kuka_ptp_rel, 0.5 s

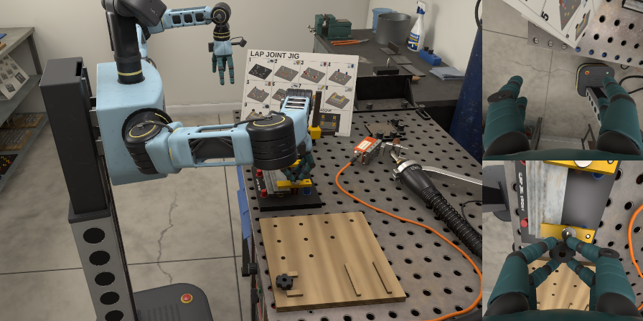R joints 106 38 -107 104 -79 82 -115, 458 -133 101, -1 -1 -100, 100 -3 -1, 13, tips 19 -15 129, 19 13 129, -19 14 129, -19 -12 129. L joints 3 105 9 109 -71 96 -69, 387 418 207, 0 0 -100, 0 -100 0, 112, tips 19 66 131, 19 -66 131, -19 -66 131, -19 66 131. Torso joints 670. Base. Camera 47 -1071 777, 22 82 -53, 96 -27 -1

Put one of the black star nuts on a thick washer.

R: PTP_REL {A1 -3.10, A2 -18.75, A3 3.97, A4 -17.38, A5 1.65, A6 1.75, A7 -28.70}
R: GRIP(0.0)
L: PTP_REL {A1 0.06, A2 0.00, A3 -0.01, A4 0.13, A5 0.00, A6 0.01, A7 0.12}
